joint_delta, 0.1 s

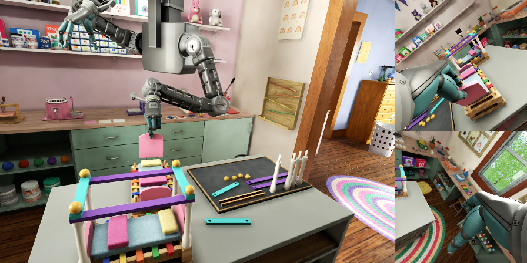R joints 112 15 -91 92 -105 86 -102, 544 49 517, 0 0 -100, 100 0 0, 96, tips 15 -12 123, 21 106 124, 4 106 125, -13 107 122. L joints -4 29 -21 127 -23 -100 73, 439 314 192, 14 17 -98, -61 -76 -22, 0, tips 16 -36 124, 16 -57 125, 7 -45 63, -11 -43 55. Torso joints 604. Base. Camera 1006 909 507, -79 -51 -34, -56 82 6

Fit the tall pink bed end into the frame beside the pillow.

R500500500500500500500500 L494491485472486527517500t501493497i501508497m500500500r500500500 B500500500
